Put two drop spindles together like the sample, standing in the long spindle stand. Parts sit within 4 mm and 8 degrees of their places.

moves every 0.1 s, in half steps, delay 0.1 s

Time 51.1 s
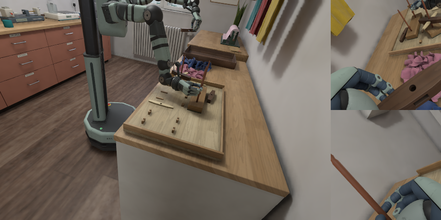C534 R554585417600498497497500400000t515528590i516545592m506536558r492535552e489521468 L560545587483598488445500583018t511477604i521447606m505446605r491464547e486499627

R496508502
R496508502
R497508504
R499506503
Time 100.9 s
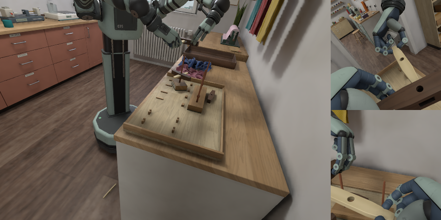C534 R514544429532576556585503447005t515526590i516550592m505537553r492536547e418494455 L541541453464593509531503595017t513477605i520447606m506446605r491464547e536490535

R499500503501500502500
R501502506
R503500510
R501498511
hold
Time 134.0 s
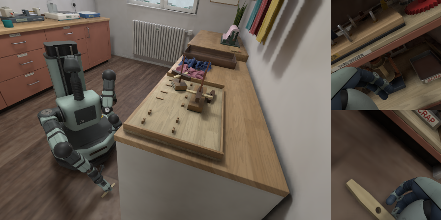C534 R428807414497598520587512453020t514517591i514562592m505536562r492534555e378693402 L462716442499594466400500502037t512486605i520435606m505435606r492466555e422621503

R489492465527504478500t500501500
R490496462528504475500
R493496463527504473500
R491498464525504474500
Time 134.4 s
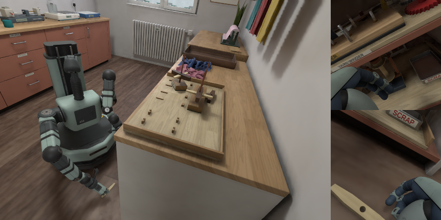C534 R427805407513592536587507452018t514518591i514561592m505536562r492534555e369697396 L462716442499594466400500502037t512486605i520435606m505435606r492466555e422621503

R490498471521502479500
R492498479515502486500
R496498488509502491500
hold
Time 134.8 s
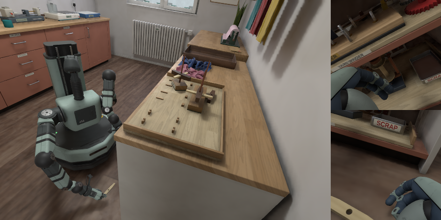C534 R425805402527583549587501451018t514518591i514561592m505536562r492534555e360705393 L462716442499594466400500502037t512486605i520435606m505435606r492466555e422621503

R502498499
hold
hold
hold
R501510506
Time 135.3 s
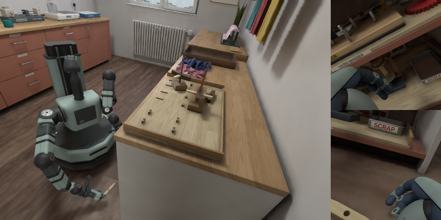C534 R425805401529582550587500450018t514518591i514561592m505536562r492534555e359706393 L462716442499594466400500502037t512486605i520435606m505435606r492466555e422621503

R504520512499498498500
R504530513
R506534513499498498500
R504534507
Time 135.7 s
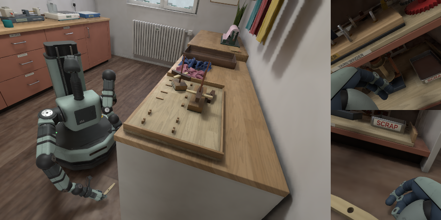C534 R426810403529582550587499451018t514518591i514561592m505536562r492534555e360712396 L462716442499594466400500502037t512486605i520435606m505435606r492466555e422621503

R502528504499500498500
R501518502
R500508500
hold
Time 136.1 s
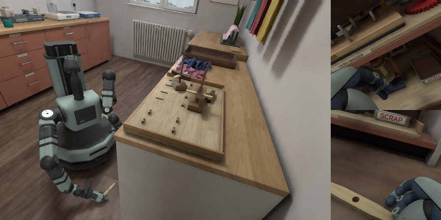C534 R426815404530581550588498452018t514518591i514561592m505536562r492534555e360717398 L462716442499594466400500502037t512486605i520435606m505435606r492466555e422621503

R497504499
Rt499502500i500498500
Rt500505500i501495500
Ri501495500
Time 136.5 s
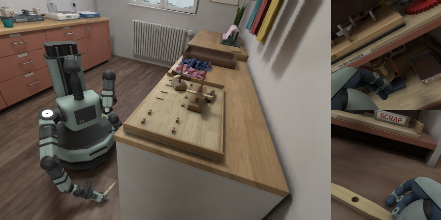C534 R426815404530581550588498452018t515517591i514560592m505536562r492534555e360717398 L462716442499594466400500502037t512486605i520435606m505435606r492466555e422621503

Ri501494500
Rt499503500i500495500
Ri500495500
Rt499503500i500494500
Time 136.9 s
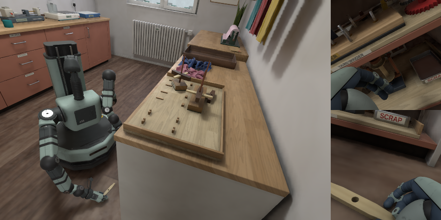C534 R426815404530581550588498452010t515522591i515553592m505536561r492534555e360717398 L462716442499594466400500502037t512486605i520435606m505435606r492466555e422621503

Rt500504500i501494500
Rt500504500i501494500
Rt499501499i500498498
Rt499505497i501495496m500500499r500500499
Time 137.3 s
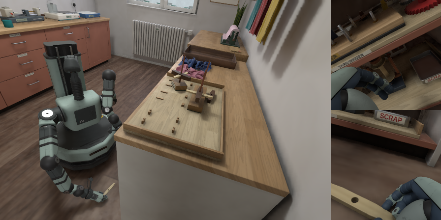C534 R426815404530582550588498452007t515523591i515549593m505536561r492534555e360717398 L462716442499594466400500502037t512486605i520435606m505435606r492466555e422621503

Rt500509496i502492494m500500497r500500497
Rt500510496i502491495
Rt500510496i502490495m500500497
R498502501m500500497r500500498
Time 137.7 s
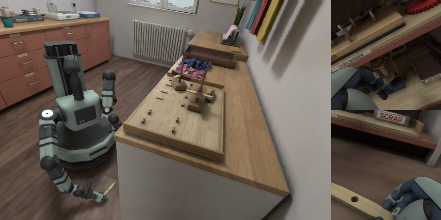C534 R426815404530582550588498452006t515524591i516549592m505536559r492534553e360717398 L462716442499594466400500502037t512486605i520435606m505435606r492466555e422621503

Ri501489494r500500498
Rm500500497r500500498
hold
R498496501m500500498r500500498
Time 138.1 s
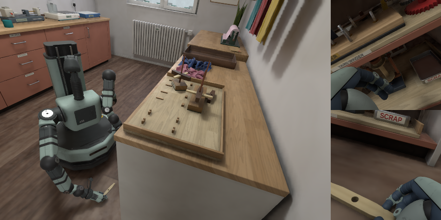C534 R426815404530581550588498452006t515524591i515550592m505536556r492534551e360717398 L462716442499594466400500502037t512486605i520435606m505435606r492466555e422621503

R498488501
R500466500t500508496i502490495m500501498r500501498
R498444496t500505498i501493497r500501498
R489426487500504500500t500504498i501494497
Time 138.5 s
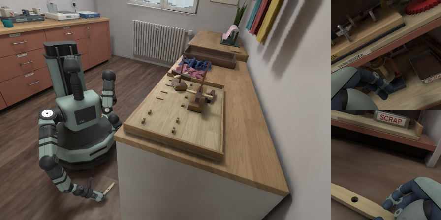C534 R426812404529582550587498452006t515524591i515549592m505537554r492534549e360714396 L462716442499594466400500502037t512486605i520435606m505435606r492466555e422621503

R480418478500510500500r500501499e468422467
R476414470500514500500
R471412463500516500500m500500501
R467412461501518502500
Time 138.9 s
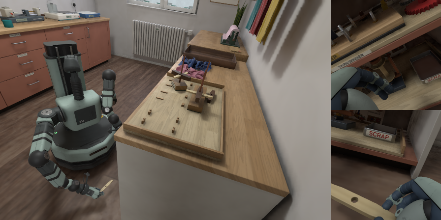C534 R423795400533581548584498446006t515524591i515550592m505537553r492535547e354697390 L462716442499594466400500502037t512486605i520435606m505435606r492466555e422621503

R467412461500520500500
R467414461498518501500
R470412461500518500500
R470410461500518500500
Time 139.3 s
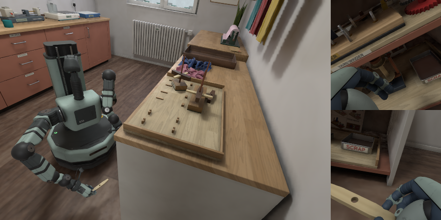C534 R416776391539582542575498434006t515524591i515550592m505537554r492536547e343679387 L462716442499594466400500502037t512486605i520435606m505435606r492466555e422621503

R467412461500518500500
R467412461498518501500
R467412461499520503500e436440523
R469412460501520502500e438444528
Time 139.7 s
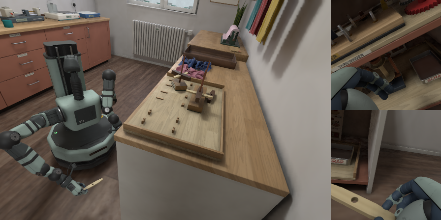C534 R409757382545581536565497424006t515524591i515550592m505537554r492536547e329664389 L462716442499594466400500502037t512486605i520435606m505435606r492466555e422621503

R470416461500518500500t500505497i502493496
R473426469498514501500t500506497i502492496m500500499r500501500
R480446478500510500500t500507496i502491495
R489470487500506500500t500504498i501494497
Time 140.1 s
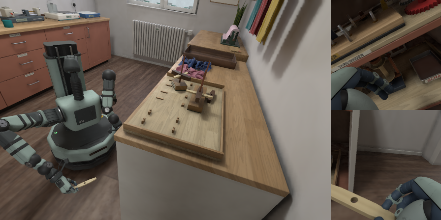C534 R403740374549582530554498416006t515524591i516550592m505537553r492536547e317653396 L462716442499594466400500502037t512486605i520435606m505435606r492466555e422621503

Ri500494497
hold
Rm500500501
hold
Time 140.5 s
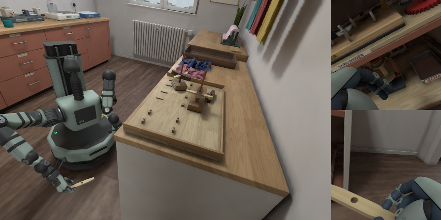C534 R402736373550581529552498415006t515524591i515550592m505537553r492536547e315651398 L462716442499594466400500502037t512486605i520435606m505435606r492466555e422621503

hold
R501498502
hold
R501498502
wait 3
R501492502e502496499 L500492500e501494497
R501484502e502488499 L500486500e501488497
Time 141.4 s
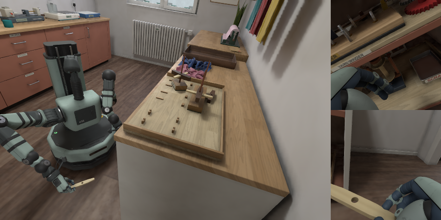C534 R402736373550582529552498415006t515524591i515550592m505537554r492536547e315651398 L462716442499594466400500502037t512486605i520435606m505435606r492466555e422621503

R500478500e502480499 L499480503e501480497
R498474501e502476499 L499474503e501476497
R498466501e502470499 L500466500e501468497
R501460502e502464499 L500462500e501464497
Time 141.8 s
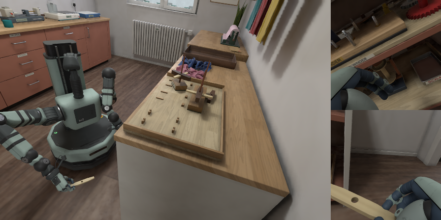C534 R402731373550582529552498415006t515524591i515550592m505537554r492536547e315645398 L462711442499594466400500502037t512486605i520435606m505435606r492466555e422615503

R501456502e502460499 L501456502e500460500
R500450500e499456503 L501450502e499458503
R498448501e497454504 L501448502e498456505
R500454500e500458500 L498454501e500458500
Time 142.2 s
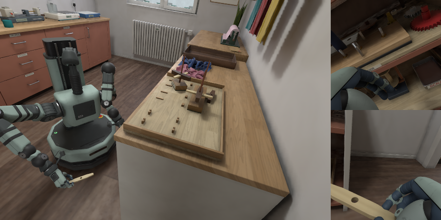C534 R402723373550581529552498415006t515524591i515550592m505537554r492536547e315637398 L462703442499594466400500502037t512486605i520435606m505435606r492466555e422608504

R501456502e502458499 L498458501e501458497
R501456502e502458499 L501458502e502460499
R501456502e502460499 L501458502e502460499
R500458500e502460499 L501460502e501460497
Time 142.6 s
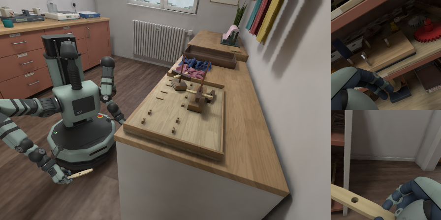C534 R402713373550582529552498415006t515524591i515550592m505537554r492536547e314628398 L462693442499594466400500502037t512486605i520435606m505435606r492466555e421599504

R498458501e502460499 L498460501e501460497
R499454503e500458500 L499456503e500458500
R501458502e502460499 L501458502e502460499
R500460500e504462498 L501460502e501462497
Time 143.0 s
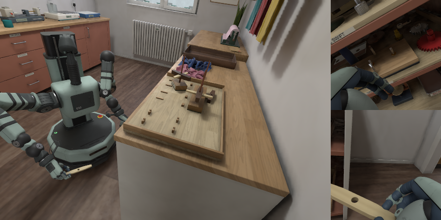C534 R402704373550582529552498415006t515524591i515550592m505537554r492536547e314619398 L461684442499594466400500502037t512486605i520435606m505435606r492466555e421590504

R500460500e502462499 L500462500e501462497
R499460503e501462497 L499460503e501462497
R499456503e500460500 L499458503e502460499
R501456502e502460499 L501456502e502460499
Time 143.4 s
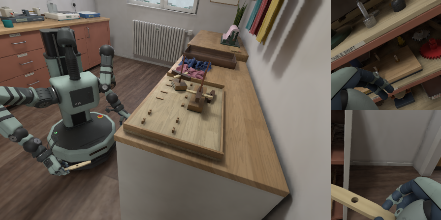C534 R402695373550582529552498415006t515524591i515550592m505537554r492536547e315610398 L462675442499594466400500502037t512486605i520435606m505435606r492466555e421581504

R500458500e502460499 L500458500e501460497
R500460500e502462499 L500460500e501460497
R499458503e502460499 L499460503e501460497
R499454503e500458500 L499456503e500458500
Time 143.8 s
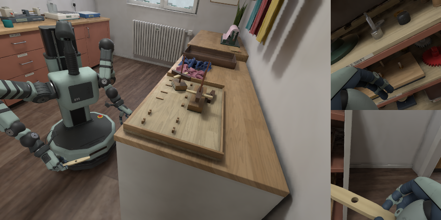C534 R402686373550582529552498415006t515524591i515550592m505537554r492536547e314601398 L462666442499594466400500502037t512486605i520435606m505435606r492466555e421572504

R501456502e502460499 L501456502e501460497
R501458502e502460499 L501458502e503460496
R500456500e502460499 L501458502e501460497
R498456501e502460499 L499458503e501460497
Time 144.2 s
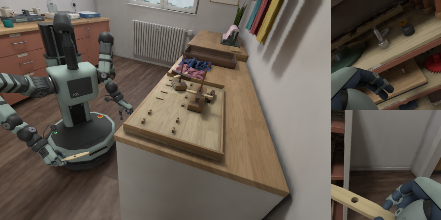C534 R402677373550582529552498415006t515524591i515550592m505537554r492536547e314592398 L462657442499594466400500502037t512486605i520435606m505435606r492466555e421563504

R499456503e502460499 L499458503e501460497
R501458502e502460499 L498460501e503460496
R501458502e502460499 L501458502e501460497
R499456503e502460499 L501456502e500460500
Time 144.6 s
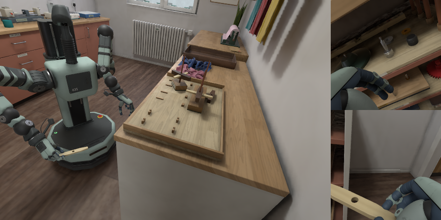C534 R402668373550582529552498415006t515524591i515550592m505537554r492536547e314583398 L461648442499594466400500502037t512486605i520435606m505435606r492466555e421554504

R499458503e502462499 L499460503e501462497
R501460502e504462498 L499460503e503462496
R500458500e502460499 L501458502e501460497
R499456503e502460499 L501458502e501460497
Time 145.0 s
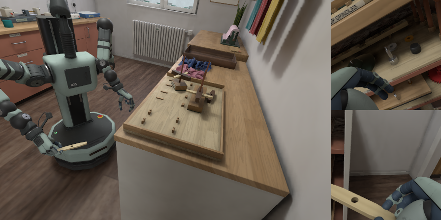C534 R402659373550582529552498415006t515524591i515550592m505537554r492536547e314574398 L461639442499594466400500502037t512486605i520435606m505435606r492466555e421545504

R499458503e502460499 L499458503e501460497
R501456502e502460499 L499458503e501460497
R500456500e502460499 L501456502e501460497
R499456503e502460499 L501458502e501460497
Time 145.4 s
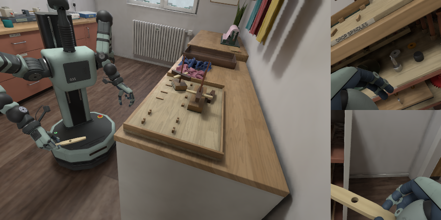C534 R402650373550582529552498415006t515524591i515550592m505537554r492536547e314565398 L462630442499594466400500502037t512486605i520435606m505435606r492466555e421536504

R499458503e502460499 L499458503e503460496
R501460502e503462496 L499462503e502462495
R501464502e504464496 L501466502e503464492
R499472503e504470496 L501472502e504468491
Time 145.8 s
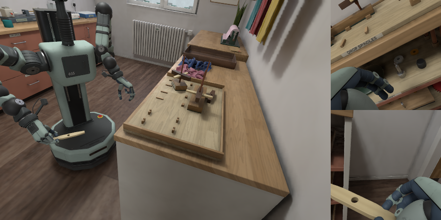C534 R402641373550582529552498415006t515524591i515550592m505537554r492536547e314556398 L462621442499594466400500502037t512486605i520435606m505435606r492466555e421527504

R499478503e504478496 L499478503e504476494
R499484503e502486499 L499484503e501486497
R501490502 Le501494497
R501494502
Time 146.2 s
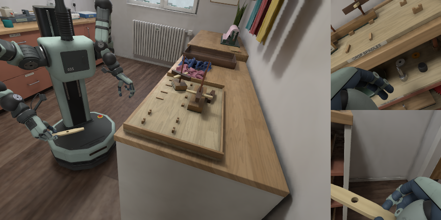C534 R402637373550582529552498415006t515524591i515550592m505537554r492536547e315551397 L462617442499594466400500502037t512486605i520435606m505435606r492466555e422522503

hold
hold
L499496503
hold
R499496503 L499496503
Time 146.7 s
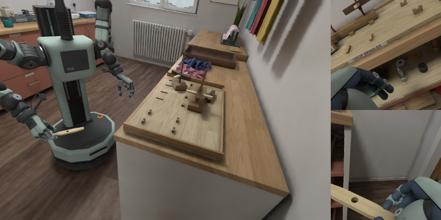C534 R402636373550582529552498415006t515524591i515550592m505537554r492536547e315551397 L462616442499594466400500502037t512486605i520435606m505435606r492466555e422521503

R499488503e500492500 L501490502e501492497
R499478503e502482499 L501480502e501482497
R499468503e502472499 L499470503e503472496
R499462503e502464499 L499462503e502464499
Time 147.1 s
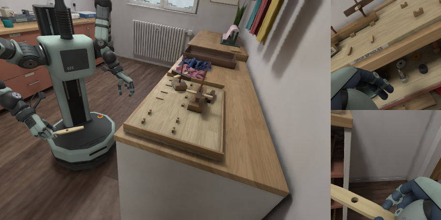C534 R402634373550582529552498415006t515524591i515550592m505537554r492536547e315548398 L462614442499594466400500502037t512486605i520435606m505435606r492466555e422519503

R501452502e501458502 L499452503e501458502
R501444502e500452504 L501444502e498456505
R499450503e501456502 L501450502e499458503
R499458503e502460499 L499458503e501460497
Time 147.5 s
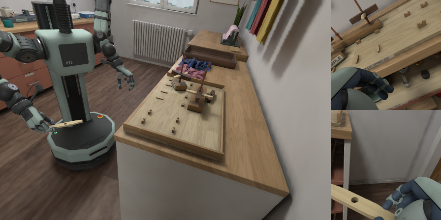C534 R402624373550581529552498415006t515524591i515550592m505537554r492536547e314539398 L462604442499594466400500502037t512486605i520435606m505435606r492466555e421510504

R500460500e504462498 L499462503e503462496
R500456500e502460499 L501460502e501462497
R499458503e502462499 L501460502e501462497
R500458504e502462499 L500458504e502460499
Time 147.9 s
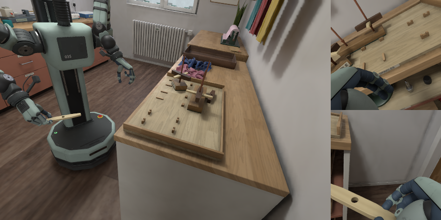C534 R402614372550582529552498415006t515524591i515550592m505537554r492536547e314528398 L462594442499594466400500502037t512486605i520435606m505435606r492466555e421499504

R499458503e502462499 L499458503e501460497
R501456502e502460499 L499458503e501460497
R501458502e504460498 L499460503e503460496
R499458503e504460498 L499458503e501460497
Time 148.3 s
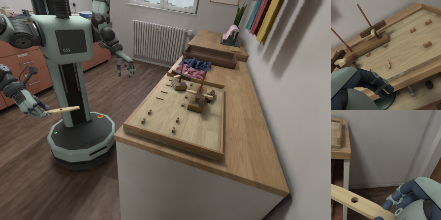C534 R402606373550582529552498415006t515524591i515550592m505537554r492536547e314521398 L462586442499594466400500502037t512486605i520435606m505435606r492466555e421492504

R499460503e502462499 L501460502e501462497
R499458503e502462499 L502458504e502462499
R499456503e502460499 L500458504e502460499
R500456504e502460499 L499458503e501460497
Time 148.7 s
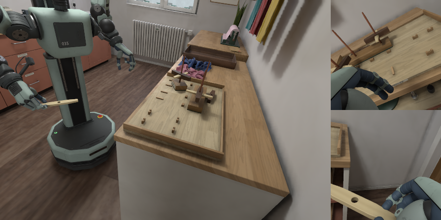C534 R402598373550582529552498415006t515524591i515550592m505537554r492536547e314513398 L462578442499594466400500502037t512486605i520435606m505435606r492466555e421484504

R502458504e504462498 L499460503e502462495
R501458502e504462498 L499460503e503462496
R498460501e504462498 L501460502e501462497
R499460503e502462499 L501460502e501462497
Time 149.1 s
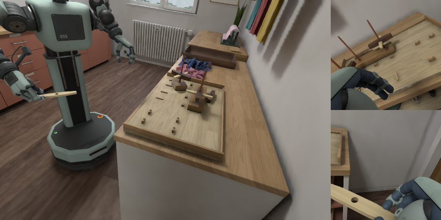C534 R402589373550582529552498415006t515524591i515550592m505537554r492536547e314504398 L461569442499594466400500502037t512486605i520435606m505435606r492466555e422475504

R499458503e502462499 L500460504e501462497
R499460503e503464496 L500462504e503462496
R500468504e505466493 L499468503e504464491
R502478504e505476493 L499478503e504474489
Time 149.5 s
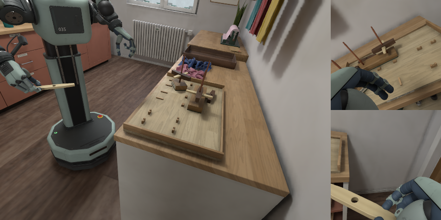C534 R402580373550582529552498415006t515524591i515550592m505537554r492536547e314495398 L462560442499594466400500502037t512486605i520435606m505435606r492466555e421466504

R501488502e504488496 L501488502e501488493
Le501498497
hold
hold
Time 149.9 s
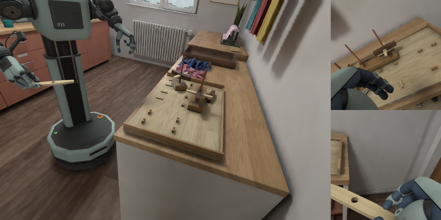C534 R402578372550582529552498415006t515524591i515550592m505537554r492536547e315492397 L462558442499594466400500502037t512486605i520435606m505435606r492466555e422462503

B501501500
B507506504
B518515510
B530524516
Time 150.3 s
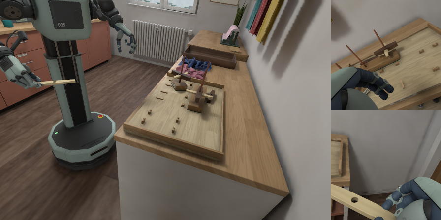C534 R405577373550581529553498415006t515524591i515550592m505537554r492536547e317492397 L463557443500594466400501501037t512486605i520435606m505435606r492466555e423462503

B538531521
B543535524
B544536524
B541533522
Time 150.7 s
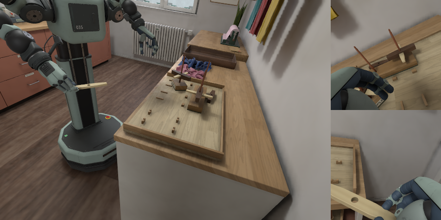C534 R437578374548582533558498419006t515524591i515550592m505537554r492536547e344492393 L492558447501594466400500495037t512486605i520435606m505435606r492466555e444462505

B534528519
B524520514
B513511507
hold
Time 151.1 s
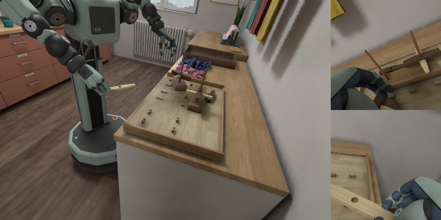C534 R462577377546582535562498422006t515524591i515550592m505537554r492536547e370492390 L512558453503594466401499490037t512486605i520435606m505435606r492466555e464462509

L491496500
hold
hold
hold
